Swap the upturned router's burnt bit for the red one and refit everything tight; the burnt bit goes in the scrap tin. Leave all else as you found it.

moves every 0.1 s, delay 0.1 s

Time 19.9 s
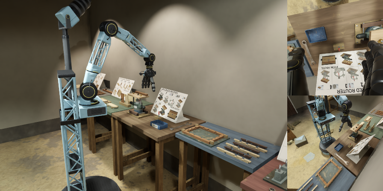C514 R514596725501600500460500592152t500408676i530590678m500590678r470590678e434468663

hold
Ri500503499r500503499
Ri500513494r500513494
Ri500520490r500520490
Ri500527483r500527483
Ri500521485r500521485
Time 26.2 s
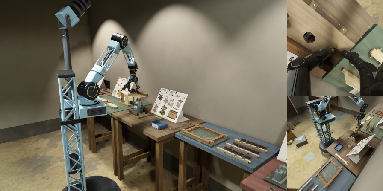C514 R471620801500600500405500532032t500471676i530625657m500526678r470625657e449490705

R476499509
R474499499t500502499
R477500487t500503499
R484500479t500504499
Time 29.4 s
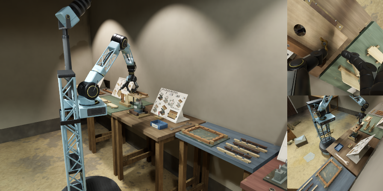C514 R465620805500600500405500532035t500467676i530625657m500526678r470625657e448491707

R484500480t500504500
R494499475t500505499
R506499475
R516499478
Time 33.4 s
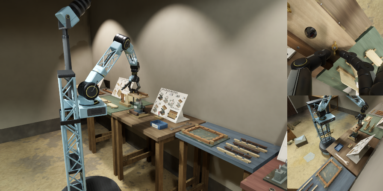C514 R472620801494600502403494523018t500478676i530625657m500519678r470625657e455492702

Rt500505500m500495500
R500500500t500505500m500495500
Rt500505500m500495500
Rt500505500m500495500
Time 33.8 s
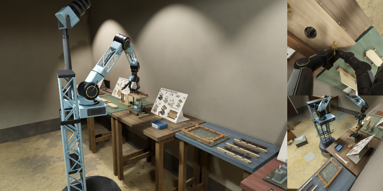C514 R472620801494600502403494523006t500484676i530625657m500513678r470625657e455492702

Rt500505500m500495500
Rt500502499i500499501m500496498r500499501
Rt500505497i500496504m500491495r500496504
Rt500508496i500493506m500486493r500493506
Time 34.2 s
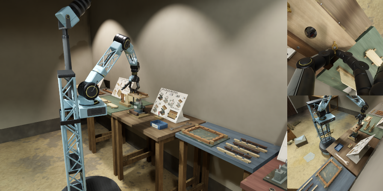C514 R472620801494600502403494523000t500487676i530625657m500510679r470625657e455492702

Rt500509496i500492507r500492507
Ri500490508m500486494r500490508
Rt500506497i500492506m500491496r500492506
R500498500t500503499i500495504m500495498r500495504
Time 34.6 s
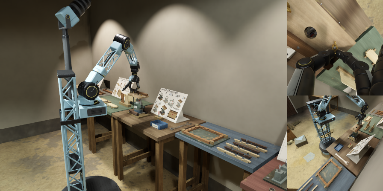C514 R472620801494600502403494523000t500487675i530616664m500509678r470616664e455492702

R500497500i500498501r500498501
R500494500i500501499r500501499
R500492500
R500488500
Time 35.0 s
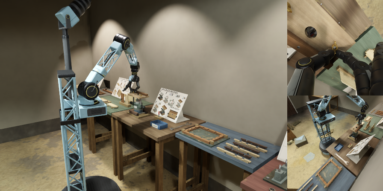C514 R472619801494600502403494523000t500487676i530607671m500510678r470607671e454492702

R496484499e490492497
R483479496500501500500e482485493
R466480492499502500500e477481491
R454499490499503500500
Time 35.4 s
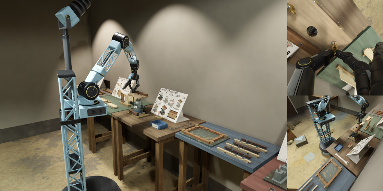C514 R470613800494600502403494524000t500487676i530607671m500510678r470607671e451488700

R450523489499503500500
R452543490500503500500t500505498m500493497
R455548490500502500500t500506498i500503498m500491497r500503498
R457550489500502500500t500507497i500502499m500490496r500502499
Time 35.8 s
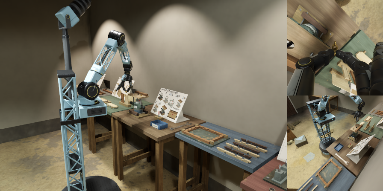C514 R451619797495600502404494528000t500487676i530607671m500510678r470607671e443484700

R460552491500502500500t500508497m500488495
R468556493500502500500i500501499m500487494r500501499
R478560495t500509496m500486494
R490564497i500499501r500499501
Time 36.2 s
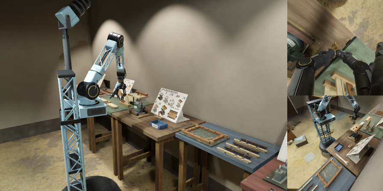C514 R435640793495600501405495531000t500487675i530608670m500509678r470608670e441489710

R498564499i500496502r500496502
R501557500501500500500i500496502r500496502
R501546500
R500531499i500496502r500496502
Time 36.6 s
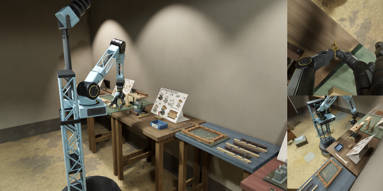C514 R433666793494600501405494531000t500488675i530605672m500509678r470605672e444502724

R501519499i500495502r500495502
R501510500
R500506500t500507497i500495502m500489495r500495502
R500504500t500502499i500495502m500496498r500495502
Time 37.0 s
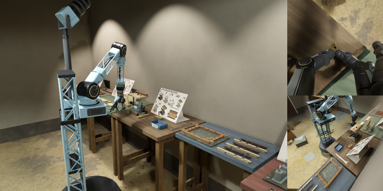C514 R433675792495600502405494531000t500490674i530599674m500505676r470599674e444508730

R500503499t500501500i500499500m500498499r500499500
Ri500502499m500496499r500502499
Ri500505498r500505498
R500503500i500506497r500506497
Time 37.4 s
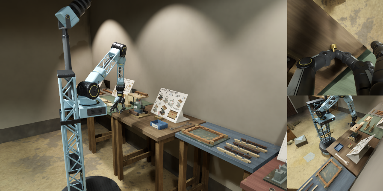C514 R433676792495600502405494531000t500491674i530597675m500506676r470597675e444508730

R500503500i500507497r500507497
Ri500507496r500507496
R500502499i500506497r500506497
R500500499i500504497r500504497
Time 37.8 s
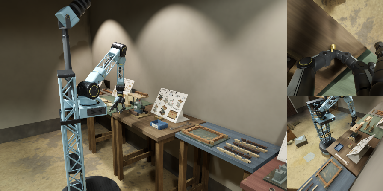C514 R433676792495600502405494531000t500491674i530605671m500505676r470605671e444508730

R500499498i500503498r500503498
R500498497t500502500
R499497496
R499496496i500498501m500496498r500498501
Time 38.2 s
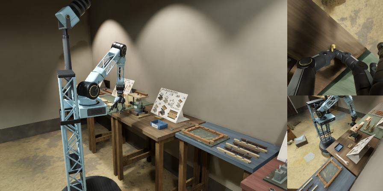C514 R433675792495600502405494531000t500490674i530609669m500505677r470609669e444508730

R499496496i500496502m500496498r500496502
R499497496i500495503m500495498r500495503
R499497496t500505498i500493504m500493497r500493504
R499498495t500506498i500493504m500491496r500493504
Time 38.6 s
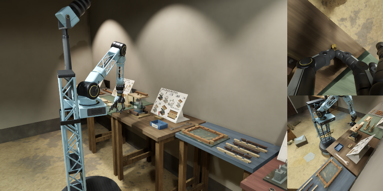C514 R432674790495600502405494531000t500489675i530606670m500507677r470606670e444506728

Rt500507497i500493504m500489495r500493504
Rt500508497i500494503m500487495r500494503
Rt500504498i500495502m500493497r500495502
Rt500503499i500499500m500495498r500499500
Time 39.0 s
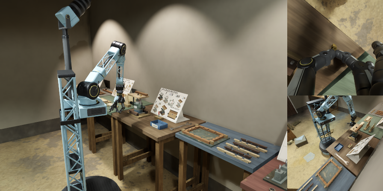C514 R432673789495600502405494531000t500490675i530598675m500506677r470598675e444505728

Rt500504498i500502499m500493497r500502499
Rt500506498i500501500m500490496r500501500
Rt500507497m500488495
Rm500489495
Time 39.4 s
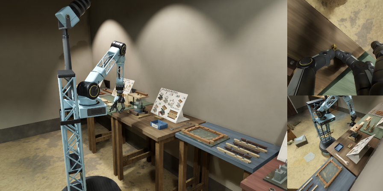C514 R432674789495600502405494531000t500489676i530597675m500508678r470597675e444505728

R500499499t500500498i500507496m500497497r500507496
R500499498t500489500i500517490m500510500r500517490
R499499498t500483500i500517490m500519500r500517490
R499500498i500516489r500516489
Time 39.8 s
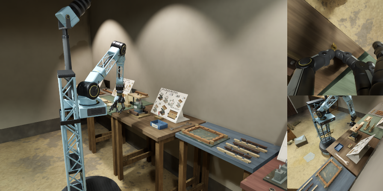C514 R432673789495600502405494531000t500487675i530604672m500509677r470604672e444505728

Ri500514489m500511501r500514489
R500498499
R500496500
R500494500
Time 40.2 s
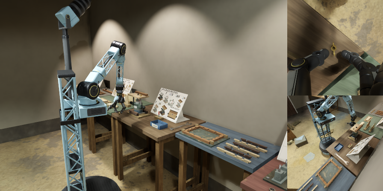C514 R432673788495600502405494531030t500472675i530623659m500526678r470623659e443505727

R500491500
R501484499
R505470498
R511456497
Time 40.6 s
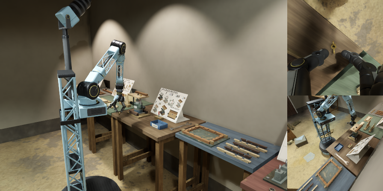C514 R432669788495600502405494531031t500472675i530624657m500526678r470624657e443502725

R518445495
R522440494e498468459
R524438493499500499500e494469458
R525438493e493472460
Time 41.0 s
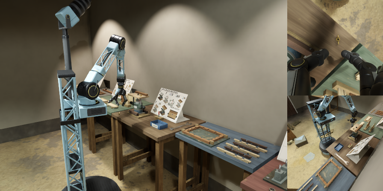C514 R438649787495600503405495531031t500472675i530624657m500526678r470624657e443491711

R529441492
R536446491
R546459488499500499500
R556471485
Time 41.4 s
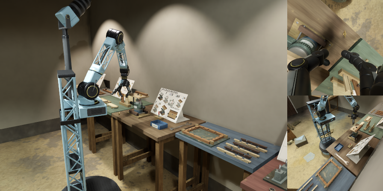C514 R450626783496600502405496531031t500472675i530624657m500526678r470624657e441480695

R562479483498501498500
R563482483
R561488483499500498500
R555494485499500498500
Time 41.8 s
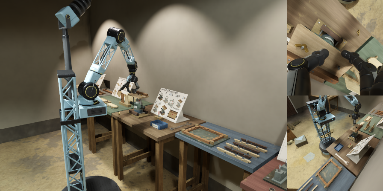C514 R470616778498600501405498531031t500472675i530624657m500526678r470624657e445479687

R535499490
hold
hold
hold
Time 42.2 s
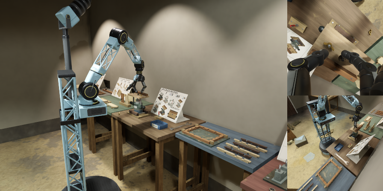C514 R488614773499600500405499532031t500472675i530624657m500526678r470624657e450481684

R499500498
R491503488
R484506479
R486513481
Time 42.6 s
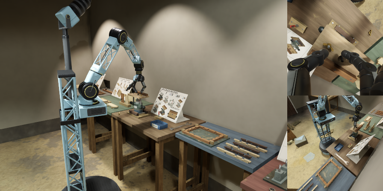C514 R487614772500600500405500532031t500472675i530624657m500526678r470624657e449480683

R495518490
R509515498
R519506502
R522499507
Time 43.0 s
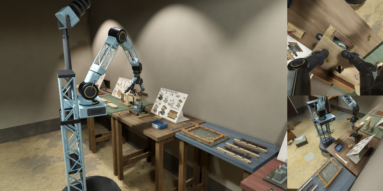C514 R484620767500600500405500531031t500472675i530624657m500526678r470624657e449479683

R519500515t500498501
R509501523
R499500526t500498501
R488499522
